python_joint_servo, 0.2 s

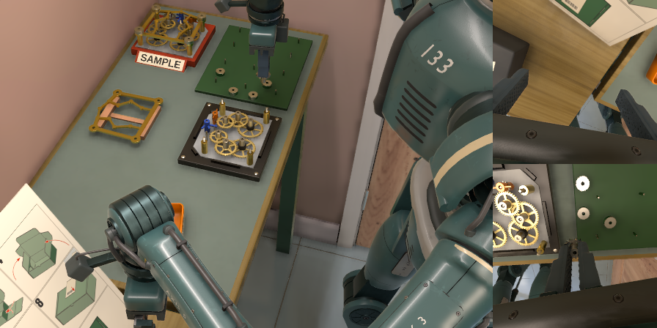R joints 89 87 -113 124 78 -71 45, 312 -372 105, -2 1 -100, -10 -99 -1, 10. L joints 57 42 -61 102 67 -100 51, 456 204 137, 0 0 -100, 0 -100 0, 110. Torso joints 502. Base. Camera 331 665 940, 1 -68 -73, -100 -3 1
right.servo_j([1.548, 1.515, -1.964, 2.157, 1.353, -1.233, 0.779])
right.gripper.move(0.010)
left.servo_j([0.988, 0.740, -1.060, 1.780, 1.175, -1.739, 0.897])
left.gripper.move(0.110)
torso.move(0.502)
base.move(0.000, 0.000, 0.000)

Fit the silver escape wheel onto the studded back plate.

right.servo_j([1.615, 1.354, -1.999, 2.119, 1.394, -1.249, 0.893])
right.gripper.move(0.000)
left.servo_j([0.987, 0.740, -1.060, 1.780, 1.174, -1.737, 0.896])
